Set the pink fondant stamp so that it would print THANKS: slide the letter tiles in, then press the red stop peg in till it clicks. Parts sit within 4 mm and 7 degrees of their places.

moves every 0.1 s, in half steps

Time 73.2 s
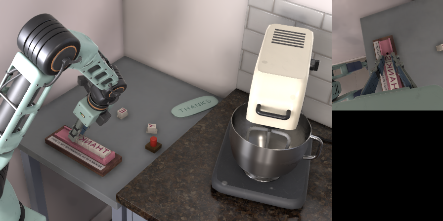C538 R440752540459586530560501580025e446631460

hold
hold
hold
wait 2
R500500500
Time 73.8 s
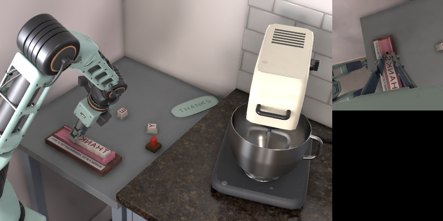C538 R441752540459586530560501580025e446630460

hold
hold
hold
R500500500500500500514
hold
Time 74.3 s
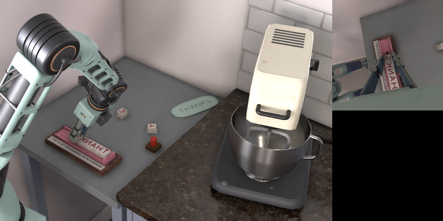C538 R441752540459586529560501580032e446630460

hold
hold
R502498499500502500500
R504490501500506500500
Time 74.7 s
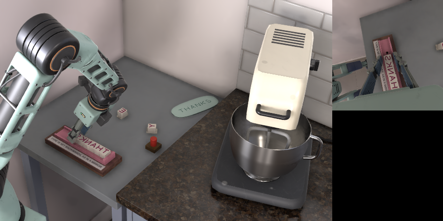C538 R441752540460586530561501580039e446630460

R511480503499516498500
R527470509497534495500
R539468514494552493500
R544474517492560494500
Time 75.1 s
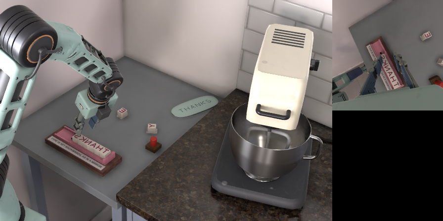C538 R448746543473589537581501558039e436625459

R544480517490562494500
R543484515490562494500
R543486515491562496500
R543488513491562496500
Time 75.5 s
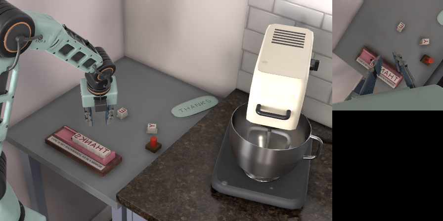C538 R457743546494593537599501515039e426622461

R543490513491564498500
R539492512492564500500
R540494512490564501500
R540494510490564503500
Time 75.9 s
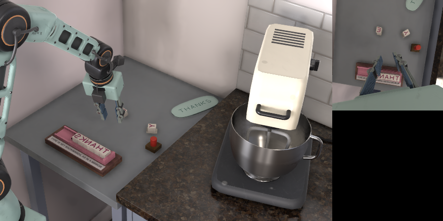C538 R466741548510595529595500467039e422622466

R539496506491564505500
R538498504491564505500
R538498504493564504500
R536500503493564506500
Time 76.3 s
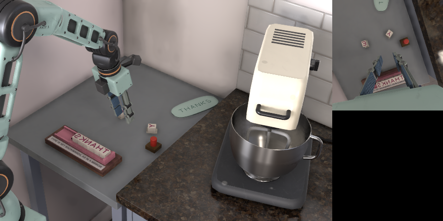C538 R475741549517597516568500427039e424624473

R535500499494564508500
R535502499496562509500
R536504496496564509500
R535504493496564509500
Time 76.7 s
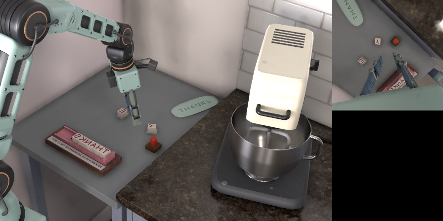C538 R482741549514599504527500404039e429628481

R533506493498562509500
R532508489501562510500
R530510488503562510500
R529510486503562510500
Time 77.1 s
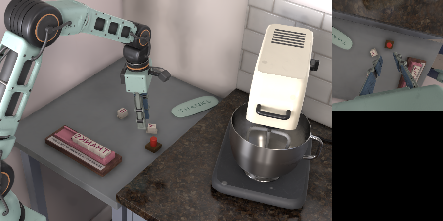C538 R489743546507600498479500402039e434632486

R529514484503560510500
R528520482505558509500
R523524484504548507500
R511522489503530503500
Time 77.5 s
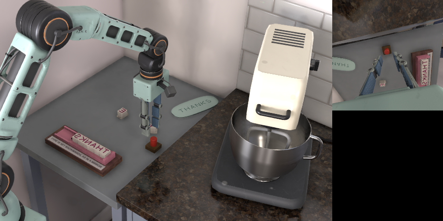C538 R495748543500600499443499418039e438635489

R505516495502512501500
R502508499502504499500
R500502500
hold
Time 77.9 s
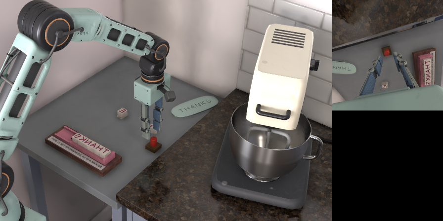C538 R495749543500600500440500420039e439636489

hold
hold
R502508499
R502516501
R502524501
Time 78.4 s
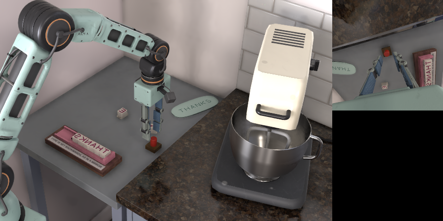C538 R495751543500600500440500420039e440636489

R502526501498498501500
R502524499
R502518499
R500514500
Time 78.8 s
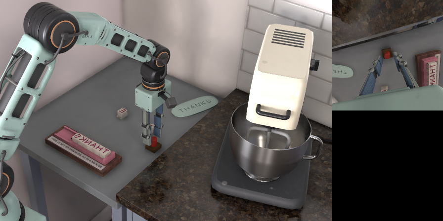C538 R496756543499600499441499420039e441638491

R500508500
hold
hold
R500500500
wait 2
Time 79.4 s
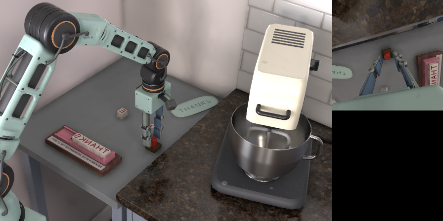C538 R496757543500600499441499420039e442639492

R500500500500500500461
hold
hold
hold
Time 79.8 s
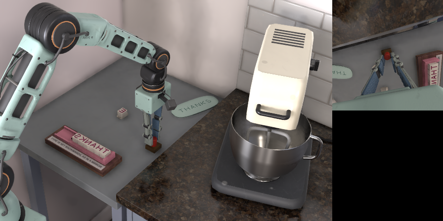C538 R496757543500600499441499420020e442639492

hold
hold
hold
R500496500
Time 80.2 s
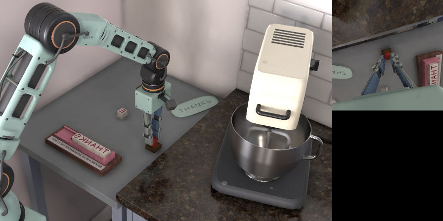C538 R496757543500600499441499420019e442639492

R500492500
R500486500
R498480501
R486466502
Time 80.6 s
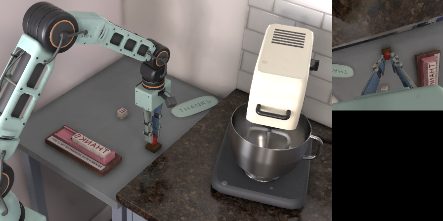C538 R496754543500600500441499420019e441638491

R469454502
R436452503
R406456505
R388466505500500500500
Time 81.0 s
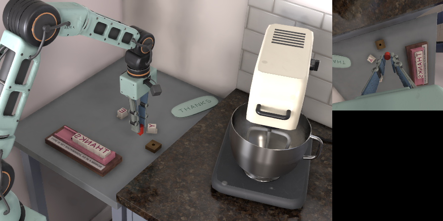C538 R482744543500600500441500420019e431631486

R386476506
R386488508
R384494508
R384502506
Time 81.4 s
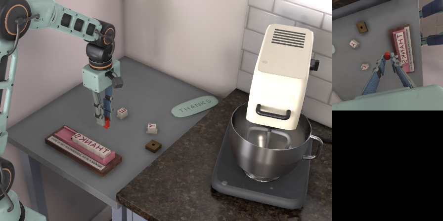C538 R457741545501600500441500420019e418625479

R389508505
R402518506
R422526504
R453524504
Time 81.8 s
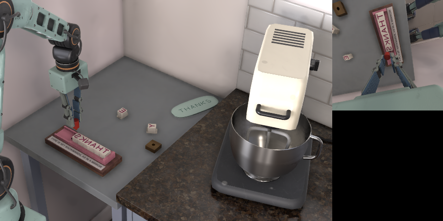C538 R435744546501600499441500420019e412623477

R482518503
R498508501502502499500
hold
R500500500
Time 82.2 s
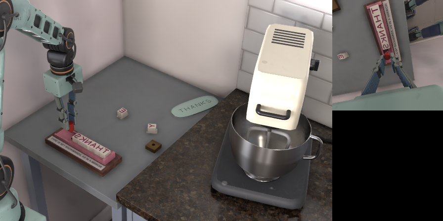C538 R433746546501600500440501420019e412623478

hold
hold
hold
R501504498
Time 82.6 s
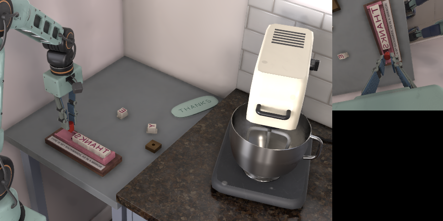C538 R433747546501600500440501420019e412623478

R505510495
R504518493
R503522495
R502518499
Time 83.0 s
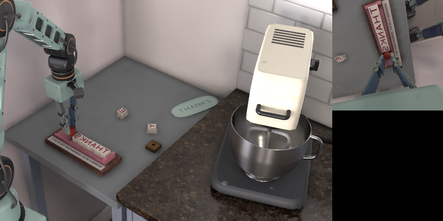C538 R434750545501600500440501420019e412624479

R500514500
R500514500
R500514500
R500516500
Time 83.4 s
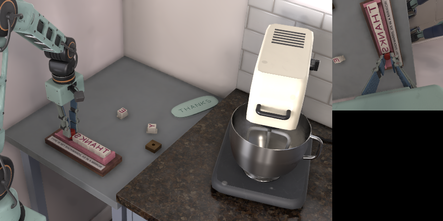C538 R434753545501600500440501420019e413625481

R500518500
R500520500
R500520500
R500526500
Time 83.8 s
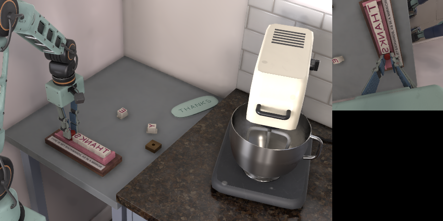C538 R434754545501600500440501420019e413625482

R500530500
hold
hold
R499522498
R499514498
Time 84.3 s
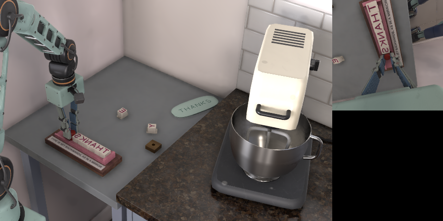C538 R434755545501600500440501420019e413625482

R499508498
R499502498
hold
hold
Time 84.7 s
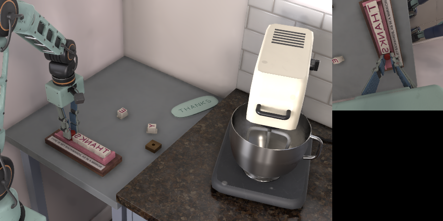C538 R434755545501600500440501420019e413625482

hold
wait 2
R500502500499500502521
hold
R501500502500500500500
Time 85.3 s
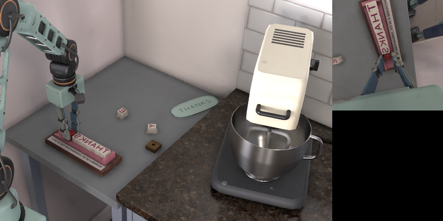C538 R434755545500600500440500420031e414625482

hold
hold
hold
R498492499
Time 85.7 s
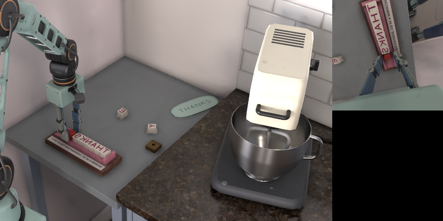C538 R434755545501600500440500420040e413625482

R499478498501500502500
R498456494504500507500
R498432486510500514500
R499418480513500519500
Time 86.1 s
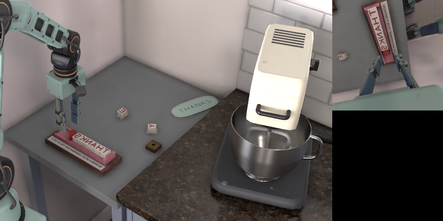C538 R433743543493600505440500420040e412622474

R500420475517500524500
R499436480514500523500
R499458488508498514500
R498478499503498505500
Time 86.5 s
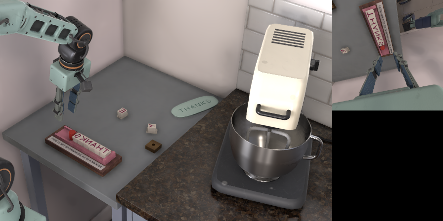C538 R433730539480597514441500420040e409619462

R500492500501500502500
hold
R500502500
hold
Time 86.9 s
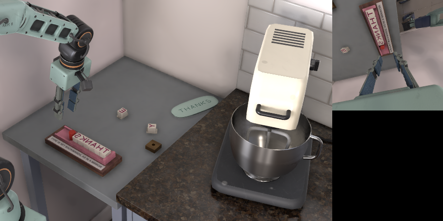C538 R433730539480597514440500420040e409619461

hold
hold
hold
hold
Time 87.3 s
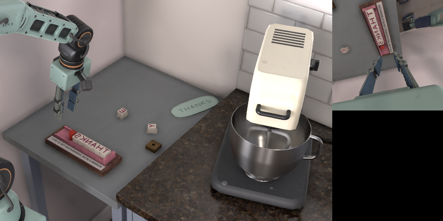C538 R433730539480597514440499420040e409619461

hold
hold
hold
hold
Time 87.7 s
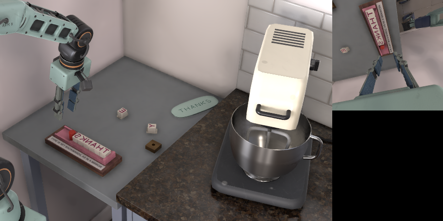C538 R433730539480597514440499420040e409619461

done
